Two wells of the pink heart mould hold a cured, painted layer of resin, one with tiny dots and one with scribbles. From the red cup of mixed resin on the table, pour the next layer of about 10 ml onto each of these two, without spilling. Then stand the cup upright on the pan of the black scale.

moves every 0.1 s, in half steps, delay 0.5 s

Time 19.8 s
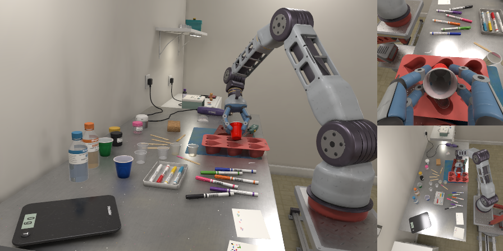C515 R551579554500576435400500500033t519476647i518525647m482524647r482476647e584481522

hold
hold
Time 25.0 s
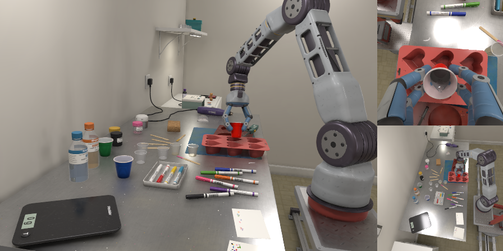C515 R551578554500595468400500500032t519476647i518525647m482524646r482476646e589467503

R490496487507498500500
R480496475507496500500
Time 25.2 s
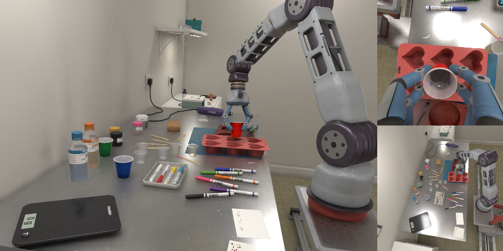C515 R551577554500596473400500500032t519476647i518525647m482524646r482476646e589466502

R467492459507494500500
R459490446507492500500
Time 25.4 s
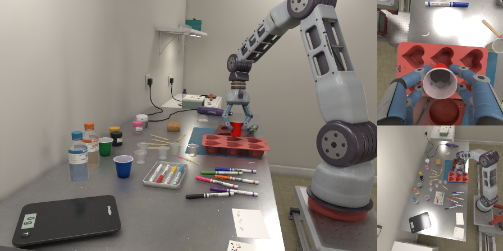C515 R551577554500598479400500500032t519476647i518525647m482524646r482476646e590464498

R447490434509490499500
R439490425507488500500
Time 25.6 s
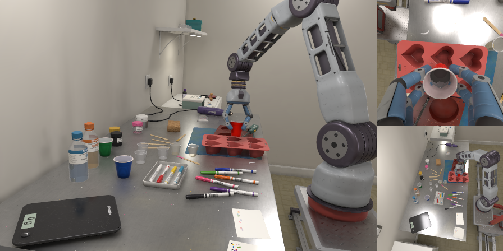C515 R551576554500598482400500500032t519476647i518525647m482524646r482476646e590464497

R436494420506486501500
R436496420504486502500
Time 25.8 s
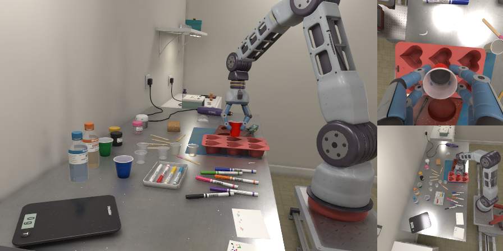C515 R548576551500599485400500498032t519476647i518525647m482524646r482476646e590462492

R436498420501486502500
R437500422501488502500
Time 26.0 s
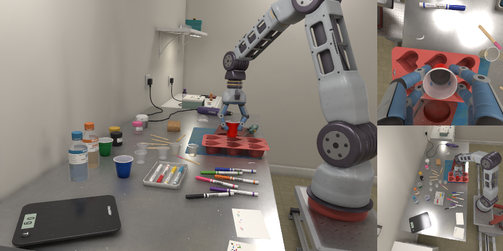C515 R543575544501599488400500495032t519476647i518525647m482524646r482476646e589461488

R435502423501488502500t500505499m500493499r500507499
R436500420501486502500i500493498r500508498
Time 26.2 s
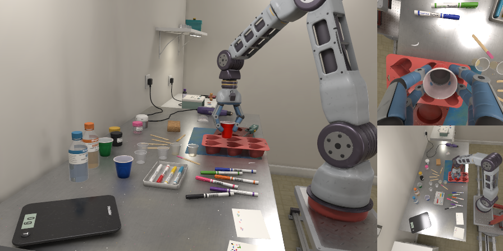C515 R537574536502600491400501490032t519476647i518525647m482524646r482476646e588460483

R436500420501486502500
R437500422501486502500r500507498
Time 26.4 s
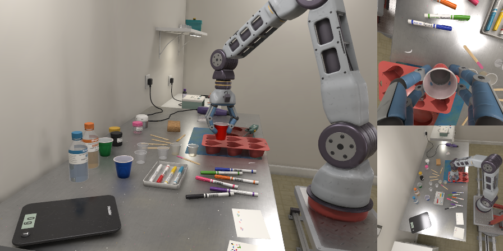C515 R531574530502600492401500486032t519476647i518525647m482524646r482476646e588459481

R435500423501486502500
R434500421501486502500i500494499r500506498
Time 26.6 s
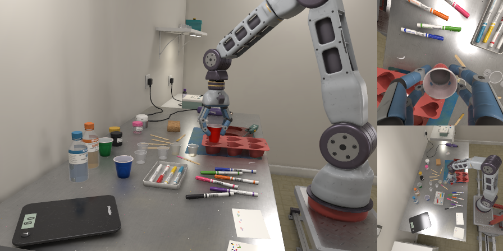C515 R525574521502600493402500481032t519476647i518525647m482524646r482476646e586459478

R436500420498486501500i500493499m500493498r500507498
R437500422498488501500i500494499r500506498
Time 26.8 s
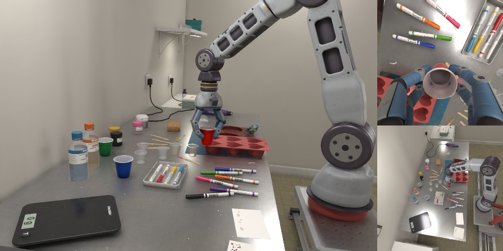C515 R516574511502600494403500475032t519476647i518525647m482524647r482476647e582459474

R437500422501488502500i500493498r500507498
R434502421501486502500t499504499i500494499m500494499r500505499
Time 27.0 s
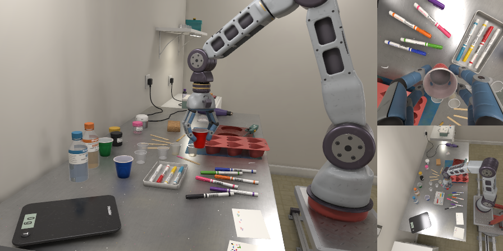C515 R511574504502600495404500472032t519476647i518525647m482524647r482476647e580460473

R434500421501486502500
R434500421501486502500i500495499
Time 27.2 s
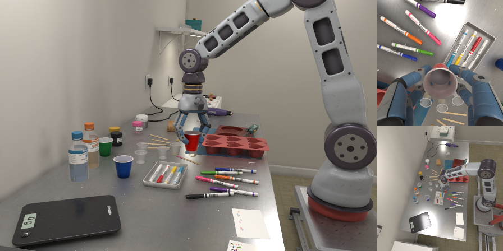C515 R502574494502600496406500465032t519476647i518525647m482524647r482476646e575461470

R436500420501486502500t500504499m500494498
R436502420501486502500
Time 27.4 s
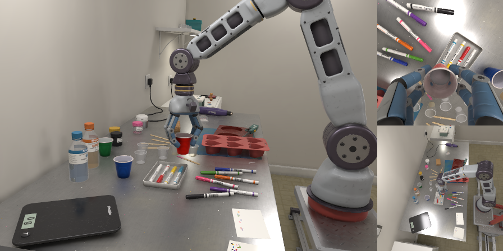C515 R497574488502600495407500462032t519477647i518525647m482524647r482476646e573462468

R436502420501486502500
R437502422501486502500
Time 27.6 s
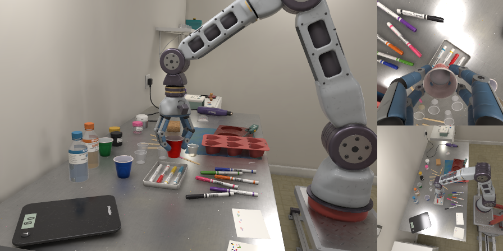C515 R488574477502600497410500456032t519476647i518525647m482524647r482476646e566465464

R435500423499488503500
R437500422499488503500
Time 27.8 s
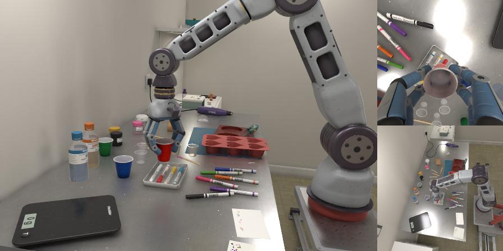C515 R481574468502600498412500452033t518476647i518525647m482524647r482476647e561467461

R436502420501486502500
R437502422501486502500
